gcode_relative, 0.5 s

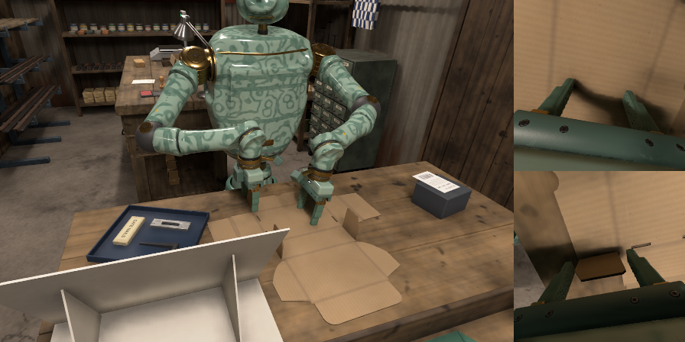R 425 -163 29, 0 1 -100, 100 0 0, 80. L 529 -17 16, 0 -18 -98, -100 3 0, 76. Base. Camera 1201 -439 583, -82 31 -48, 35 94 2

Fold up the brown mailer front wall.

T1 G91 G1 X25.9 Y-2.4 Z35.0
T2 G91 G1 X0.0 Y0.0 Z0.0 A0.0 B0.0 C0.0 S76.1
